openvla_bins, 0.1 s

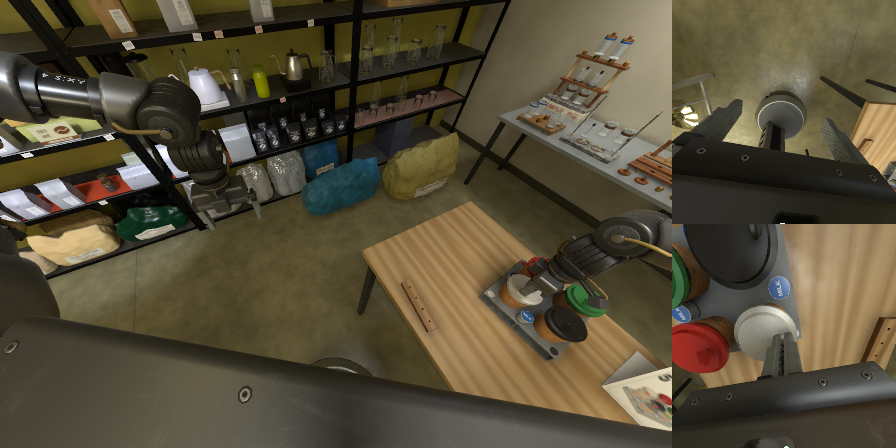R 551 191 648, 0 61 79, -84 44 -34, 3. L -265 -14 594, 0 60 80, 95 -24 18, 110. Base. Camera 776, 0 -61 -80

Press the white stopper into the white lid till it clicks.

128 128 128 128 128 128 65 128 128 128 128 128 128 255 128 128 128
